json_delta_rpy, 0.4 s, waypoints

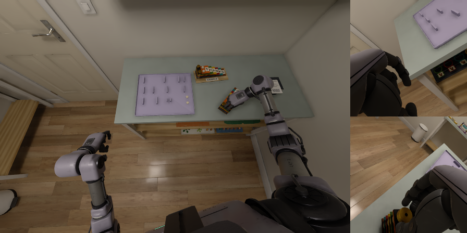R 426 -470 78, 0 0 -100, 1 100 0, 27, tips 15 25 125, 22 67 126, 5 68 125, -11 40 66, -27 38 59. L 410 299 146, 0 0 -100, -99 15 0, 15, tips 15 -25 109, 23 -67 109, 5 -43 74, -11 -40 66, -27 -38 59. Base. Head -17 69. Camera 213 -16 784, 35 -11 -93, -29 -96 0

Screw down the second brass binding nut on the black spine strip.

{"right": {"position": {"x": -0.3, "y": -0.2, "z": 0.4}, "rotation": {"roll": 0.0, "pitch": 0.0, "yaw": -2.4}, "grip": 0.19, "thumb": {"thumb_x": 0.0, "thumb_y": 2.1, "thumb_z": -0.9}, "index": {"index_x": -0.4, "index_y": -6.0, "index_z": 0.0}, "middle": {"middle_x": 0.0, "middle_y": -7.9, "middle_z": 0.0}, "ring": {"ring_x": -0.2, "ring_y": -0.3, "ring_z": -0.1}, "little": {"little_x": -0.3, "little_y": -0.1, "little_z": -0.5}}, "left": {"position": {"x": 0.6, "y": 0.5, "z": 0.3}, "thumb": {"thumb_x": -0.1, "thumb_y": -0.1, "thumb_z": 0.1}, "index": {"index_x": 0.5, "index_y": 0.0, "index_z": 0.0}, "middle": {"middle_x": 0.0, "middle_y": 0.0, "middle_z": 0.1}, "ring": {"ring_x": 0.0, "ring_y": 0.1, "ring_z": -0.3}, "little": {"little_x": -0.2, "little_y": 0.3, "little_z": -0.1}}, "base": {"forward": 0.0, "left": 0.1, "turn_left": 0.0}, "head": {"pan": 0.1, "tilt": 0.0}}
